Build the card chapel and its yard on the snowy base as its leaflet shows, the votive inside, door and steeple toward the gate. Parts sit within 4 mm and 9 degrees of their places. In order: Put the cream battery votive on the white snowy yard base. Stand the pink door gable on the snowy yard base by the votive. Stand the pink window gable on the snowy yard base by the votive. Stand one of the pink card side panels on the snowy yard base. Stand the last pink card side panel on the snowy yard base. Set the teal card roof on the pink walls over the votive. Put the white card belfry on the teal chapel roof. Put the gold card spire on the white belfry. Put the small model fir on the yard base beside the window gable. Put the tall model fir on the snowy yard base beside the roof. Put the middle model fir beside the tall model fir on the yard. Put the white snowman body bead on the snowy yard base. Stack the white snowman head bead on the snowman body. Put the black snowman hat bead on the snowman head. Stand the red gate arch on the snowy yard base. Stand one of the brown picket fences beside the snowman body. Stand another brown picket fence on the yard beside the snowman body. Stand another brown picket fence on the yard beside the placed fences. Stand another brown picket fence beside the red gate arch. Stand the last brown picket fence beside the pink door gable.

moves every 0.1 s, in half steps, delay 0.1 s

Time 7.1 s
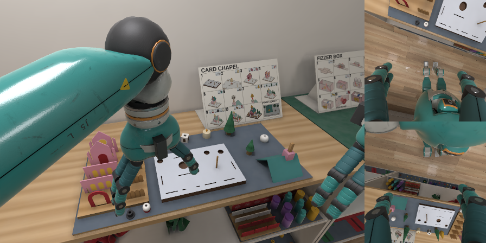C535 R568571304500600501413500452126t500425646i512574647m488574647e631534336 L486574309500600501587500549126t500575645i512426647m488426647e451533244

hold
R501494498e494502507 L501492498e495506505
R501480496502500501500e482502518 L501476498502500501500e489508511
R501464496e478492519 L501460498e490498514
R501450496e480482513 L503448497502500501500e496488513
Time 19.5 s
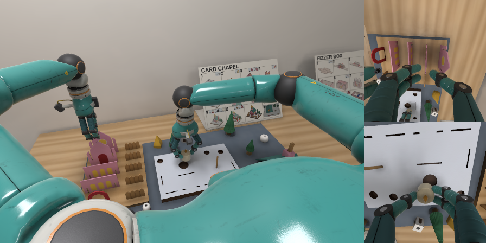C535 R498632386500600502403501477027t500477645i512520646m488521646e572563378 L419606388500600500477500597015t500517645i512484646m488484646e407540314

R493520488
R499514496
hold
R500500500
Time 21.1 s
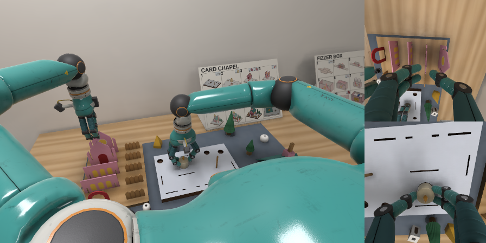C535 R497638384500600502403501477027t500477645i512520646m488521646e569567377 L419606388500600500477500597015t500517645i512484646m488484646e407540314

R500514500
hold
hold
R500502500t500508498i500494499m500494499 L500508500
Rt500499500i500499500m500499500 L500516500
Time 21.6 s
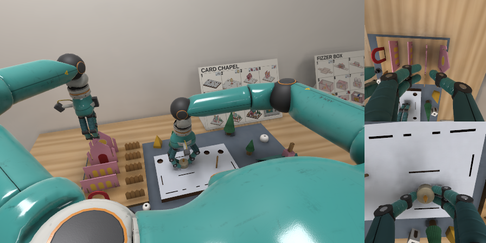C535 R497640384500600502403501477027t500477645i512520646m488521646e569568377 L419606388500600500477500597015t500517645i512484646m488484646e407540314

Rt500498500i500501500m500501500 L500518500
Rt500497500i500503500m500503500 L500514500
Rt500497500i500504500m500504500 L500508500
R500498500t500495500i500507500m500507500 L500504500
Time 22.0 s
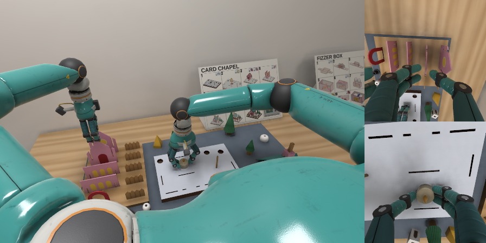C535 R497640384500600502403501477031t500474645i512522647m488522647e569568377 L419609388500600500477500597015t500517645i512484646m488484646e407542314

R500484500t500497500
R500470500
R500456500
R502450500e505466503
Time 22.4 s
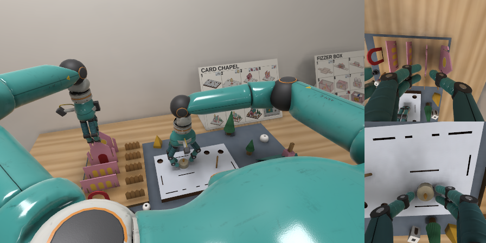C535 R497637384500600502403501477041t500470645i512528647m488529647e570567377 L419609388500600500477499597015t500517645i512484646m488484646e407542314

R516454500
R533466500
R557474502
R580478503
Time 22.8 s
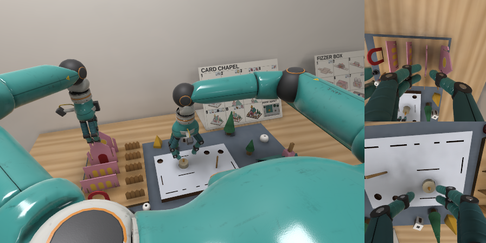C535 R500627384500600502403501477042t500470645i512529647m488529647e574560379 L419609388500600500477500597015t500517645i512484646m488484646e407542314

R592480502
R597480501
R598480502e597478493
R598480502e596476485
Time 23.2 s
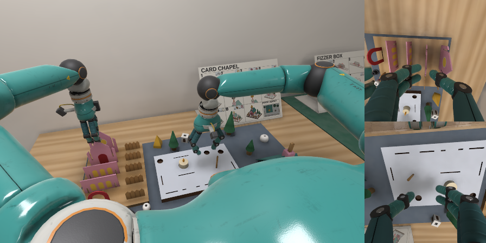C535 R520623384500600502403500477042t500470645i512529647m488529647e593557380 L419609388500600500477500597015t500517645i512484646m488484646e407542314

R598478502e594478478
R598478502
R598480502498500500500
R598478503
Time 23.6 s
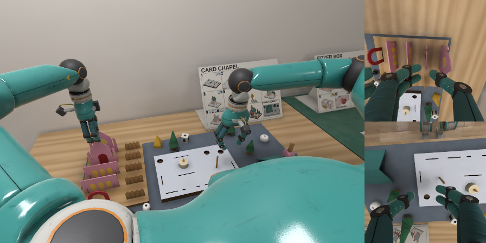C535 R542618384500600502403501477042t500470645i512529647m488529647e615553375 L419609388500600500477500597015t500517645i512484646m488484646e407542314

R598480503
R598480502
R598478502
R598478502
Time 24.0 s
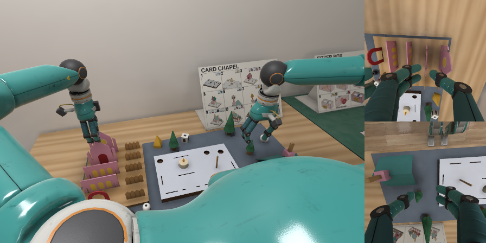C535 R564613385500600502403500477042t500470645i512529647m488529647e635548364 L419609388500600500477500597015t500517645i512484646m488484646e407542314

R592480502e561470435
R584484502
R569488503
R555494501
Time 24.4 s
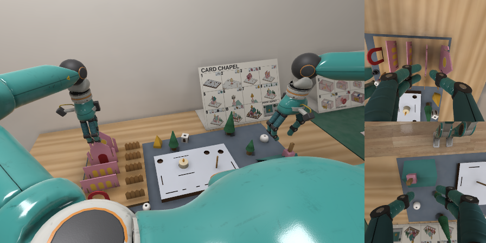C535 R584609385500600502403501477042t500470645i512529647m488529647e649543350 L419609388500600500477500597015t500517645i512484646m488484646e407542314

R537504501
R520514501
hold
R502502500
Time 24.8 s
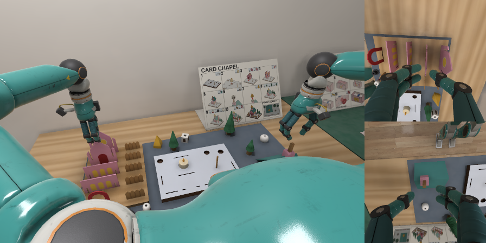C535 R593609385500600501403501477042t500470645i512529647m488529647e654541343 L419609388500600500477499597015t500517645i512484646m488484646e407542314

R500500500
hold
hold
L500506502500498500500
L499514504
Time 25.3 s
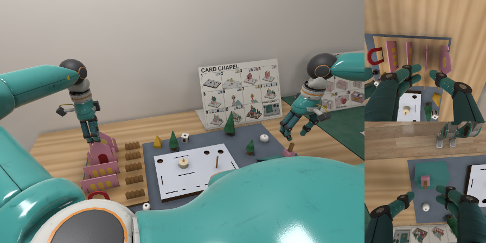C535 R593610385501600501403501477042t500470645i512529647m488529647e654541343 L419609388500600500476499597015t500517645i512484646m488484646e407542314

L499518504
L500518502
L500522500
L500530498
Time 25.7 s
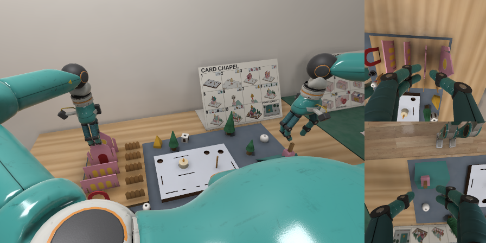C535 R593610385501600501403501477042t500470645i512529647m488529647e654542343 L419613389500600500476500597015t500517645i512484646m488484646e407543315

L500536498
L500536500
L500530502
L500522500
